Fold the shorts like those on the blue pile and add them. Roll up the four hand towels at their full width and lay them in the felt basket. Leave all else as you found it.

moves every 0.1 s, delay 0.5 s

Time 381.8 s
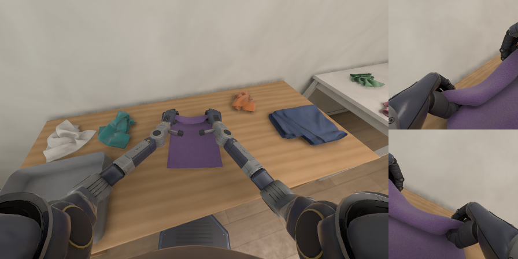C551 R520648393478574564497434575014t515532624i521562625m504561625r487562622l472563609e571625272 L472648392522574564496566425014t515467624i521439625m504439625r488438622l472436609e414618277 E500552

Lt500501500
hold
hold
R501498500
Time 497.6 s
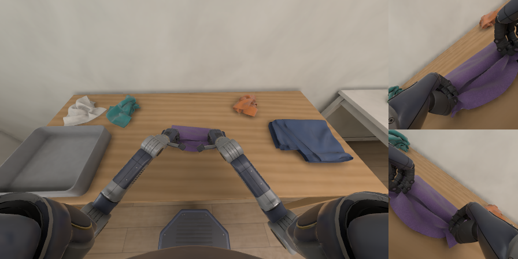C551 R521646345490597520493480598000t517548621i520561626m503555625r488550622l473551609e574629252 L475650350512598516483517403000t516454621i526444625m504444625r488449622l473447609e416625257 E500552

R500488502500498500500 L500486496500498500500m501511495
R500488502500498500500 L500486496501498500500e497498505
R501487500 L500486496t503472484m500512494r500501500l500501500
R500486498501499500500 L500485496502500500500
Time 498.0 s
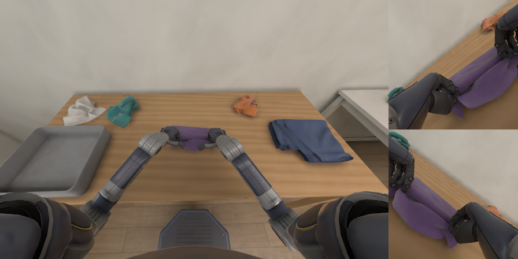C551 R521644346489598519492480598000t517548621i520561626m503555625r488550622l473551609e575629253 L475645349512598517484518403000t515453621i527445625m504444625r488450622l473447609e415625258 E500552

R500485497502500500500 L500484496502500499500
R500484496502500501500 L500484496502500499500
R500484496502500501500 L500484497502500500500
R500484497503500500500e505496507 L500484497502499500500
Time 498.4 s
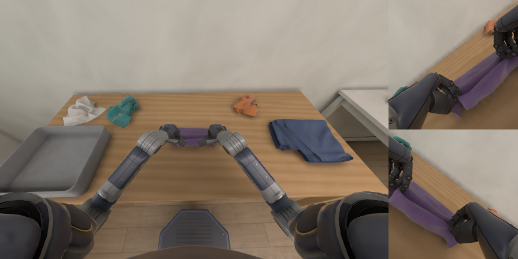C551 R521638347489598518489481597000t517548621i520561626m503555625r488550622l473551609e578627259 L474639347511598518487519403000t517453622i530447625m505444625r488450622l473448609e415625260 E500552

R500484497 L500484496503500500500
R500484496502500500500 L499484496503500500500
R500487497 L499487497
R500494498501500500500 L500493498
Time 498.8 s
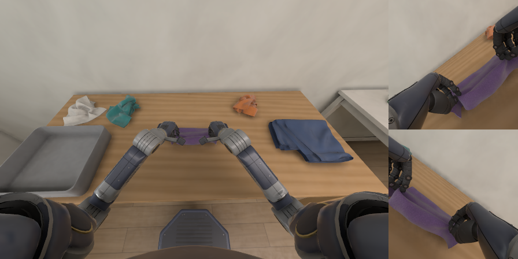C551 R521632346488597521489478597000t517548621i520561626m503555625r488550622l473551609e579626261 L474632346512597520488522403000t516453622i529446625m504444625r488451622l472449609e415624261 E500552

hold
hold
R500499499
hold
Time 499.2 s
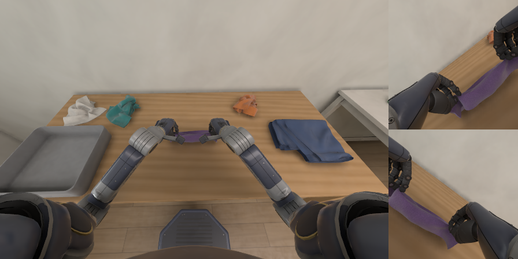C551 R521625345488596524489475596000t517548621i520561626m503555625r488550622l473551609e581624264 L474625345512596524488525404000t516453622i529446625m504444625r488451622l472449609e414623263 E500552

hold
hold
hold
R500488497503501501500 L500488497503500499500
